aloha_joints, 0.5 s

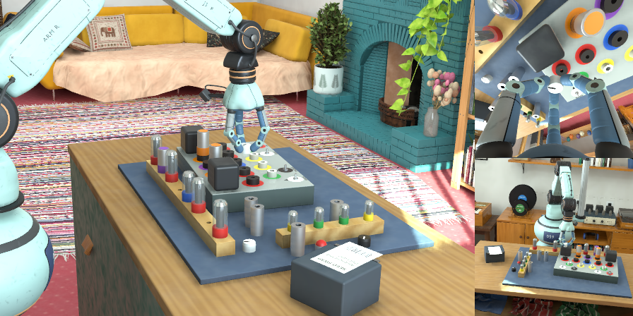R joints -11 34 85 -3 53 -9, 561 108 160, 4 -1 -100, 92 38 3, 21, tips 0 -15 146, 17 10 146, -17 10 146. Torso joints 311. Base. Camera -61 -1370 646, 36 88 -31, 93 -37 1
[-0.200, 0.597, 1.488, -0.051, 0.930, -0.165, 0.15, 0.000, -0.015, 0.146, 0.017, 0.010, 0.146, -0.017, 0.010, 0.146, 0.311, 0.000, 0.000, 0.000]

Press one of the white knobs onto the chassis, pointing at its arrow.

[-0.174, 1.004, 0.774, -0.071, 1.252, 0.516, 0.04, 0.000, -0.006, 0.142, 0.005, 0.003, 0.139, -0.003, 0.002, 0.139, 0.311, 0.000, 0.000, 0.000]
